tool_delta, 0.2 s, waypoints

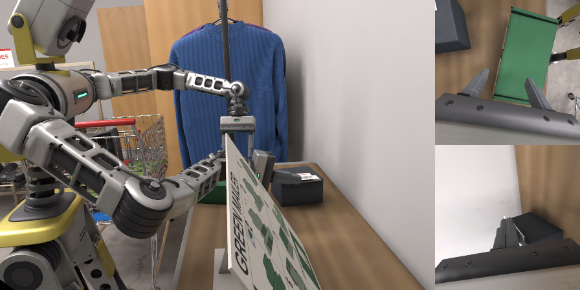R 181 317 770, 96 26 9, -26 97 -3, 0. L 43 306 988, -10 93 -37, -96 0 27, 73. Base. Camera 423, -2 27 96, 100 7 0

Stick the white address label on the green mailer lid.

R501498499500500500500 L500500500500500500500 B500500500
